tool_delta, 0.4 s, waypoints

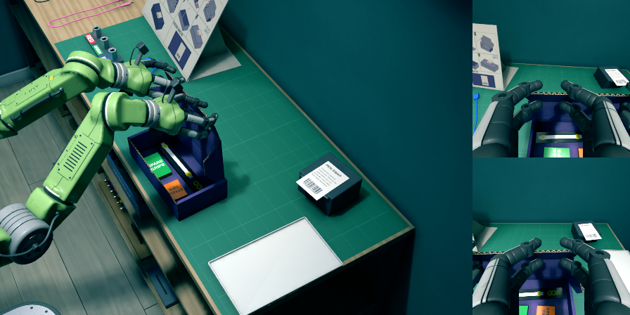R -71 978 1032, 73 50 47, 54 0 -84, 28, tips 19 -22 146, 18 22 147, -18 22 146, -18 -22 146. L -155 978 1161, 73 50 47, 54 0 -84, 28, tips 19 22 146, 18 -22 146, -18 -22 147, -18 22 147. Base. Camera 2033, 0 73 68, 100 0 0

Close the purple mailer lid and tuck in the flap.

R474502486499556500499t499501501i500501500m500501500r500500501 L474499487501556501499t500500500i500500501m500500500r500500500 B500500500
